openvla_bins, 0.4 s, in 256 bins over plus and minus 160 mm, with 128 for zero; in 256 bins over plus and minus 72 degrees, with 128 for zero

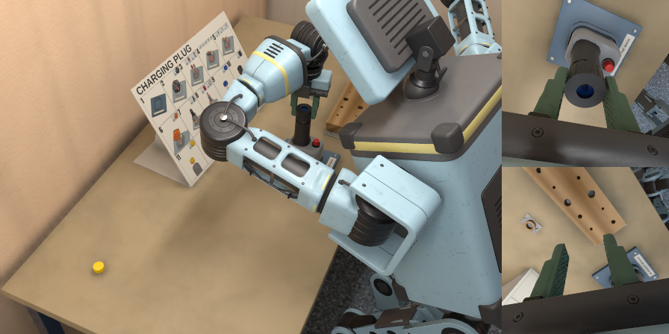R 292 -311 1518, 1 70 71, 61 56 -55, 40. L 133 -139 1410, 0 70 71, 96 20 -19, 39. Base. Camera 1091, 0 -70 -71

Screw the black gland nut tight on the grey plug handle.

128 128 128 128 128 128 93 128 128 128 128 130 130 113 128 128 128
